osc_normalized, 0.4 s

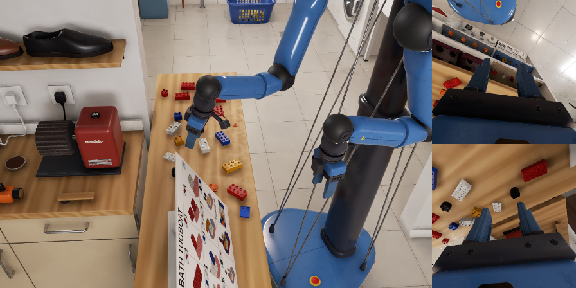R 534 -115 157, 20 -16 -97, 62 79 0, 50. L 235 216 157, 0 0 -100, 0 100 0, 49. Base. Camera 791 863 1034, -24 -71 -67, -94 33 0

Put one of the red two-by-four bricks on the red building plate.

[-0.073, -0.189, -0.246, 0.072, 0.059, -0.460, -0.05, 0.000, 0.000, 0.000, 0.000, 0.000, 0.000, -0.05, 0.000, 0.000, 0.000]
